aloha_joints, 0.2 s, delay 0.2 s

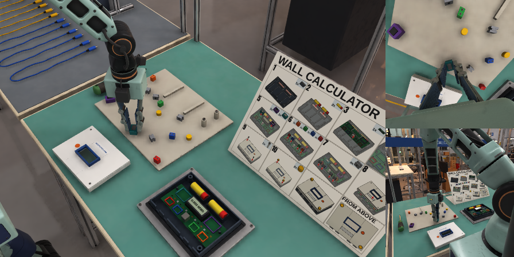R joints -34 44 -30 111 37 35 117, 480 80 39, 0 0 -100, 68 -73 0, 21. Torso joints 425. Base. Camera 140 -582 790, 44 52 -73, 76 -65 0
[-0.592, 0.762, -0.520, 1.939, 0.645, 0.613, 2.036, 0.15, 0.425, 0.000, 0.000, 0.000]

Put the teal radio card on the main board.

[-0.596, 0.670, -0.561, 1.958, 0.565, 0.671, 1.978, 0.08, 0.425, 0.000, 0.000, 0.000]
